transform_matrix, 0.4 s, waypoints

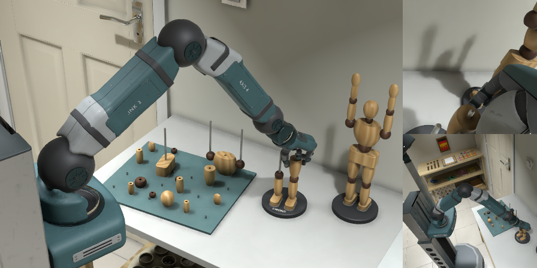R 710 -20 153, 11 25 -96, 91 -41 0, 19, tips 15 23 124, 15 69 126, 7 44 63. Camera -395 -1052 1194, 51 67 -54, 80 -60 0
matrix: 0.395 0.912 0.110 0.710 0.877 -0.410 0.250 -0.020 0.273 -0.002 -0.962 0.153; gripper: 0.019; thumb: 0.015 0.023 0.124; index: 0.015 0.069 0.126; middle: 0.007 0.044 0.063

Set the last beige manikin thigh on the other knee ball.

matrix: 0.349 0.931 0.105 0.706 0.904 -0.364 0.225 -0.012 0.248 0.017 -0.969 0.192; gripper: 0.033; thumb: 0.015 0.014 0.124; index: 0.015 0.079 0.125; middle: 0.007 0.044 0.072
